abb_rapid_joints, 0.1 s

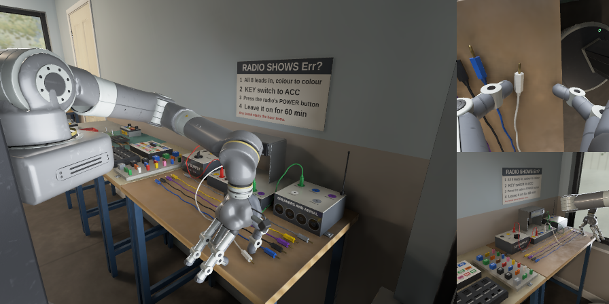R joints -4 102 -73 125 -39 -101 -54, 255 -356 879, 0 0 -100, -78 62 0, 62, tips 0 -44 169, 30 125 157, 0 42 171, -30 124 157. Torso joints 919. Base. Camera -263 -508 1323, 90 32 -29, 34 -94 1
MoveAbsJ [-4.0,102.1,-73.3,124.7,-39.0,-100.9,-53.9], vmax, fine, tool0;
g_MoveTo 62.2;
Set_thumb [0.0,-43.9,169.5];
Set_index [30.3,124.7,156.9];
Set_middle [0.0,41.6,170.5];
Set_ring [-30.3,124.4,157.3];
Set_torso [919.1];
Set_base [0.0,0.0,0.0];

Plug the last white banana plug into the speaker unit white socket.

MoveAbsJ [-3.8,101.7,-73.3,124.1,-39.7,-100.3,-52.3], vmax, fine, tool0;
g_MoveTo 52.8;
Set_thumb [0.0,-39.3,161.8];
Set_index [30.3,124.5,157.2];
Set_middle [0.0,36.6,162.5];
Set_ring [-30.3,124.9,157.3];
Set_base [0.1,0.0,0.0];
